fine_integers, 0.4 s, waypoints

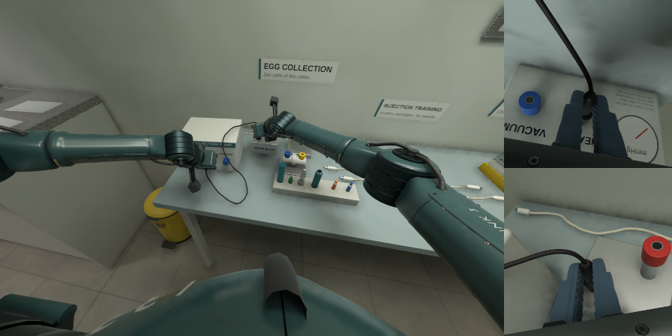R 732 57 99, 73 39 -56, 47 -88 -1, 12. L 533 221 69, 57 3 -82, -4 100 1, 12. Base. Camera 108 10 486, 72 9 -69, 12 -99 0
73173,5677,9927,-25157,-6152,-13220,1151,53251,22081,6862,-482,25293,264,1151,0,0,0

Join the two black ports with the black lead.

73290,5591,9835,-25204,-6103,-13098,31,54681,22243,7240,-499,25025,292,25,20,-18,-6
